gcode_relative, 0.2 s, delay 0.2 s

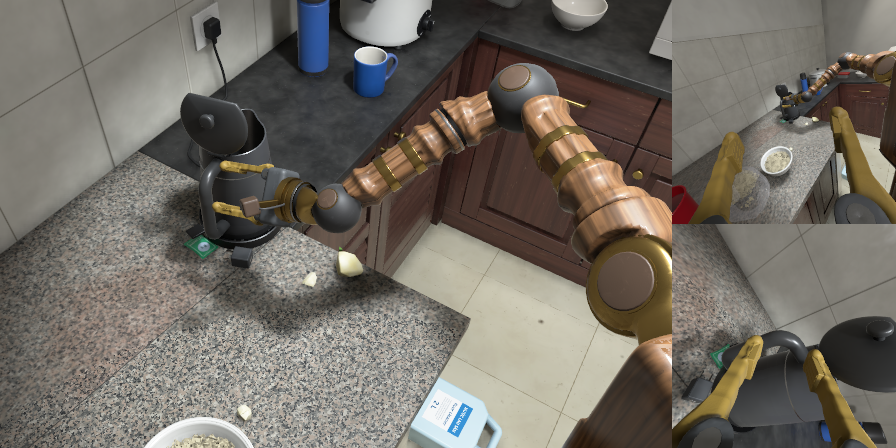R 457 -683 201, 72 -64 -27, -32 -65 69, 50. L 429 62 470, -2 -100 -7, -100 2 2, 100. Camera 460 76 921, -16 -66 -73, -98 21 2

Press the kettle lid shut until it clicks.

T1 G91 G1 X3.0 Y-2.9 Z26.7 A-11.7 B1.6 C-3.7 S50.4
